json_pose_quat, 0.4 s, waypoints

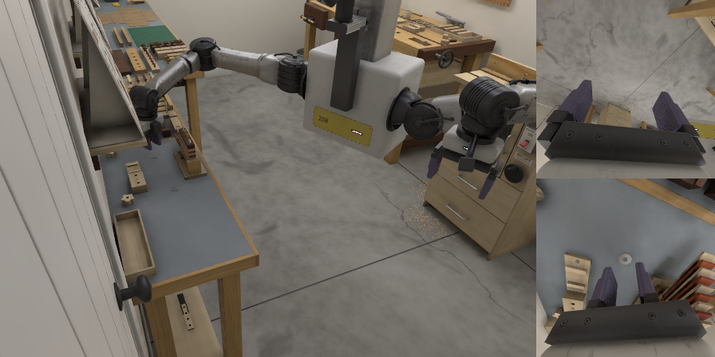R 422 -551 56, 0 0 -100, -100 -8 0, 32. L 322 410 316, 0 0 -100, 0 -100 0, 94. Base. Camera 1080 531 784, -62 -52 -59, -65 76 2
{"right": {"position": [0.422, -0.551, 0.056], "rotation": [0.001, -0.734, 0.679, 0.000], "gripper": 0.032}, "left": {"position": [0.322, 0.410, 0.316], "rotation": [0.000, 1.000, 0.001, 0.000], "gripper": 0.094}, "base": [0.000, 0.000, 0.000]}

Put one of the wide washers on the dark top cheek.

{"right": {"position": [0.423, -0.550, 0.012], "rotation": [0.001, -0.734, 0.679, -0.001]}}
